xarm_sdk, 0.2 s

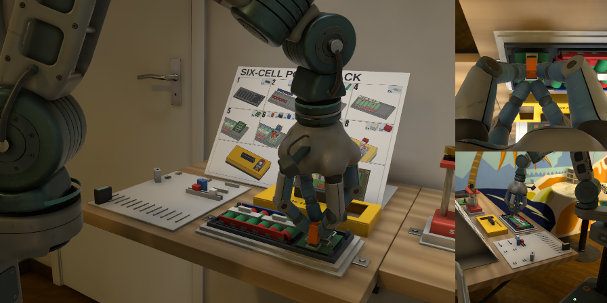R 319 -488 858, 21 -7 -98, 88 45 15, 11, tips 0 -19 157, 20 0 156, 0 11 153, -13 0 153. Base. Camera -248 -485 1095, 94 23 -24, 24 -97 2
arm.set_servo_cartesian([319.3, -487.8, 858.2, 171.1, 9.0, 115.7])
arm.set_gripper_position(59)
arm.move_thumb(0.0, -18.9, 156.6)
arm.move_index(20.5, 0.0, 156.4)
arm.move_middle(0.0, 11.1, 152.6)
arm.move_ring(-12.9, 0.0, 152.9)
base.move(0.0, 0.0, 0.0)

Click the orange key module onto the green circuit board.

arm.set_servo_cartesian([321.3, -489.0, 854.8, 175.5, 4.4, 115.7])
arm.set_gripper_position(0)
arm.move_thumb(0.0, -13.7, 154.5)
arm.move_index(10.1, 0.5, 151.8)
arm.move_middle(0.0, 9.9, 151.9)
arm.move_ring(-11.8, 0.0, 151.7)
